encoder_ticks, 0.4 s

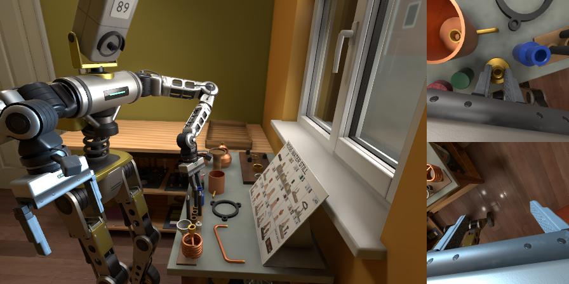R joints 133 101 -122 128 -95 93 -152, 324 -400 262, 20 0 -98, 0 -100 0, 110. L joints 82 38 -126 122 43 -58 89, 345 137 39, 25 -6 -97, -23 -97 0, 23. Torso joints 465. Base. Camera 695 -657 579, -31 88 -36, 94 34 2
3564,3201,659,3500,966,3106,315,110,2986,2485,610,3430,2533,1386,3060,23,465,0,0,2048

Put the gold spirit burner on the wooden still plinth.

3563,3202,658,3501,965,3105,314,110,3034,2501,620,3473,2579,1361,3060,13,465,0,0,2048
